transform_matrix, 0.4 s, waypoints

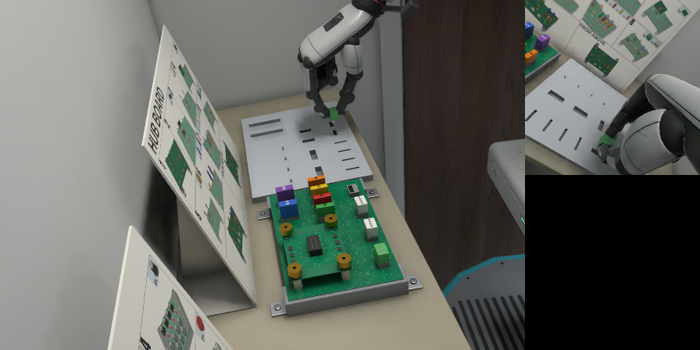R 489 -112 61, 3 0 -100, 99 11 3, 1, tips 21 51 176, 23 83 178, 9 64 89, -15 61 79, -31 59 72. Camera 529 809 561, 11 -82 -57, -99 -2 -17
matrix: -0.115 0.993 0.031 0.489 0.993 0.115 0.001 -0.112 -0.003 0.031 -1.000 0.061; gripper: 0.001; thumb: 0.021 0.051 0.176; index: 0.023 0.083 0.178; middle: 0.009 0.064 0.089; ring: -0.015 0.061 0.079; little: -0.031 0.059 0.072

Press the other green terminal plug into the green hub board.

matrix: -0.095 0.995 0.039 0.481 0.995 0.095 0.008 0.049 0.004 0.040 -0.999 0.069; gripper: 0.000; thumb: 0.022 0.064 0.172; index: 0.025 0.070 0.173; ring: -0.015 0.062 0.079; little: -0.030 0.059 0.072
